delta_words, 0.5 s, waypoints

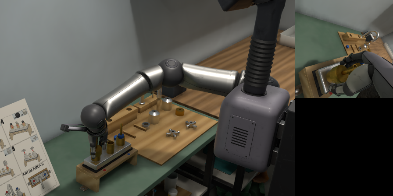R -107 805 1219, 0 100 0, 15 0 99, 48, tips 12 9 105, 20 69 106, 6 69 106, -8 33 55. Base. Camera 928, 3 45 89, 100 -7 0

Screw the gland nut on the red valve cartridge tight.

R right 0 ccw 63 open 1t500500500i500501500m500501500r500500500 B500500500
